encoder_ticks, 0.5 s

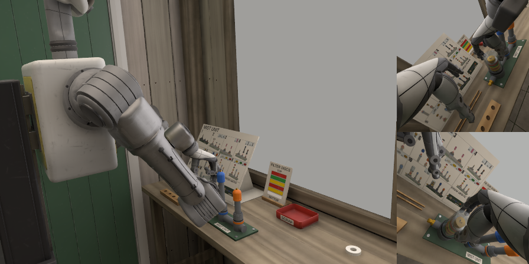R joints 36 2 -64 101 -3 -103 75, 518 116 132, 0 1 -100, 100 -3 0, 53, tips 13 16 134, 26 85 135, 7 85 135, -11 44 71. L joints 5 37 -11 136 39 -83 10, 502 270 183, 4 -3 -100, -86 50 -5, 104, tips 9 10 133, 26 -112 135, 6 -113 135, -11 -43 71. Torso joints 797. Base. Camera -111 -901 585, 50 84 -21, 85 -53 -7
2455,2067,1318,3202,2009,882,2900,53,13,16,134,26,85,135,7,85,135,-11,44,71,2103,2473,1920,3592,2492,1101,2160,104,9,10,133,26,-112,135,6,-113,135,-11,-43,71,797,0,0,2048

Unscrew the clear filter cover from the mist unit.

2581,2287,1285,3289,2461,1298,2340,35,15,40,130,25,74,134,7,73,133,-11,44,66,2102,2474,1922,3591,2494,1103,2158,104,9,10,133,26,-112,135,6,-113,135,-10,-43,71,797,0,0,2048
